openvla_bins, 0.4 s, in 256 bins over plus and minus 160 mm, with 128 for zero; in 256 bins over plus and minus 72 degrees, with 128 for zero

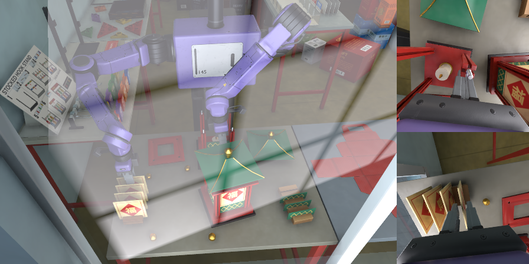R -248 166 1077, 4 72 70, -8 -69 72, 20. L 96 35 1165, 15 71 69, 5 69 -72, 2. Base. Camera 971, -4 -72 -69

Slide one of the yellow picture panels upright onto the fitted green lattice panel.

128 129 129 128 128 128 0 129 151 149 128 128 128 0 128 128 128
